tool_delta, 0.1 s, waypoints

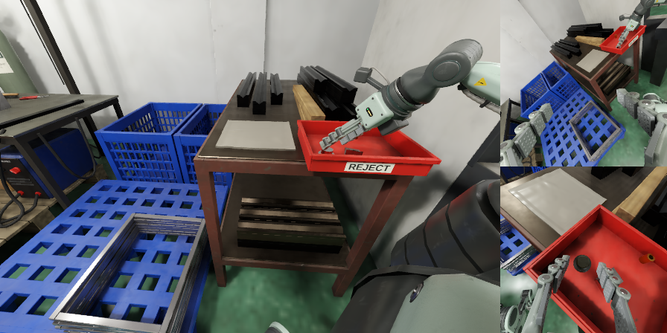R 223 222 449, -27 78 57, 90 0 43, 56. L -312 -51 128, 35 52 77, 79 27 -55, 116. Camera 280, 0 56 83, 100 0 0

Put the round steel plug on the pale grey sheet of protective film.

R493500534500500500500
